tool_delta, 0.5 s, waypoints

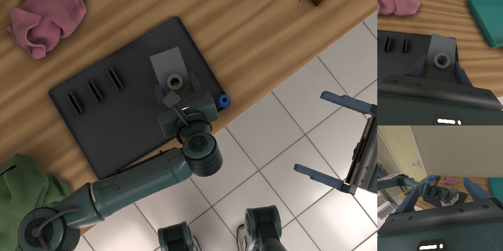R 203 642 26, -93 7 36, 36 -2 93, 110. L -22 868 139, -25 66 71, 94 -1 34, 63. Base. Camera 968, 1 100 6, 100 -1 0

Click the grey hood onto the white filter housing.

R500502501500500500500 L499500500500497500517 B500500500
